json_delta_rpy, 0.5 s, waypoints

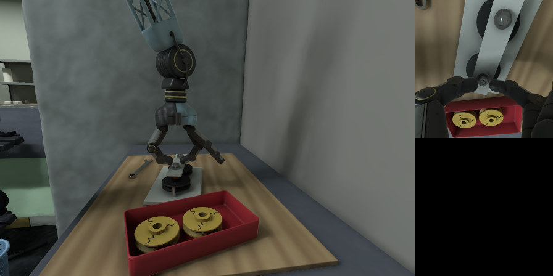R 633 183 104, 0 0 -100, 100 9 0, 18, tips 0 -22 158, 30 124 157, 0 19 160, -30 125 157. Camera 629 -373 299, 16 96 -21, 99 -16 2

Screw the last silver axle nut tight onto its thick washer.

{"arm": {"position": {"x": -0.4, "y": 0.4, "z": 0.0}, "rotation": {"roll": 0.3, "pitch": 0.4, "yaw": 11.4}, "grip": 0.03, "thumb": {"thumb_x": 0.0, "thumb_y": 3.3, "thumb_z": -0.8}, "index": {"index_x": 0.0, "index_y": 0.2, "index_z": 0.6}, "middle": {"middle_x": 0.0, "middle_y": -9.8, "middle_z": 0.0}, "ring": {"ring_x": 0.0, "ring_y": -0.7, "ring_z": 0.8}}}
